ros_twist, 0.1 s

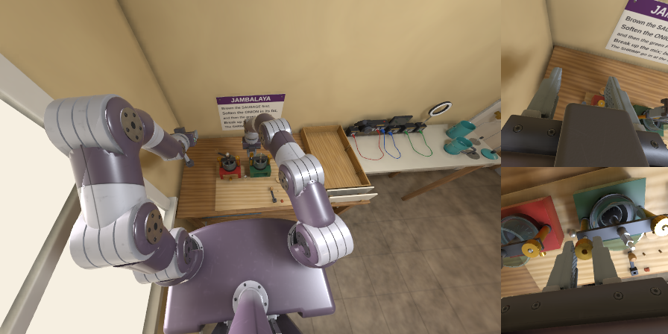R 576 -68 1063, -1 0 -100, -5 -100 0, 24. L 536 216 1297, 82 5 -57, 6 -100 0, 60. Base. Camera 12 -6 1842, 52 -5 -85, -10 -100 0

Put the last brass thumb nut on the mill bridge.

right_twist: {linear: {x: 0.001, y: 0.002, z: -0.022}, angular: {x: 0.00, y: 0.00, z: 0.00}}
right_gripper: {position: 0.010}
left_twist: {linear: {x: 0.000, y: 0.000, z: 0.000}, angular: {x: 0.00, y: 0.00, z: 0.00}}
left_gripper: {position: 0.060}
cmd_vel: {linear: {x: 0.000, y: 0.000}, angular: {z: 0.00}}
